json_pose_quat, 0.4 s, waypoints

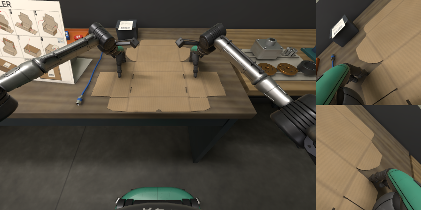R 672 -174 14, -2 -5 -100, 100 -1 -2, 96, tips 15 -12 123, 21 106 124, 6 112 125, -13 107 122, -28 104 102. L 672 175 14, -2 5 -100, -100 0 2, 96, tips 15 12 123, 21 -106 124, 4 -113 124, -13 -107 122, -28 -104 102. Base. Head 0 46. Camera 135 0 424, 60 0 -80, 0 -100 0
{"right": {"position": [0.672, -0.174, 0.014], "rotation": [0.011, 0.712, 0.702, -0.026], "gripper": 0.096, "thumb": [0.015, -0.012, 0.123], "index": [0.021, 0.106, 0.124], "middle": [0.006, 0.112, 0.125], "ring": [-0.013, 0.107, 0.122], "little": [-0.028, 0.104, 0.102]}, "left": {"position": [0.672, 0.175, 0.014], "rotation": [0.011, -0.707, 0.706, 0.027], "gripper": 0.096, "thumb": [0.015, 0.012, 0.123], "index": [0.021, -0.106, 0.124], "middle": [0.004, -0.113, 0.124], "ring": [-0.013, -0.107, 0.122], "little": [-0.028, -0.104, 0.102]}, "base": [0.000, 0.000, 0.000], "head": [-0.001, 0.799]}

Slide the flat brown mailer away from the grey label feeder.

{"right": {"position": [0.610, -0.176, 0.012], "rotation": [0.005, 0.711, 0.702, -0.033], "middle": [0.005, 0.104, 0.126]}, "left": {"position": [0.609, 0.176, 0.012], "rotation": [0.004, -0.708, 0.706, 0.034], "middle": [0.005, -0.102, 0.126]}}
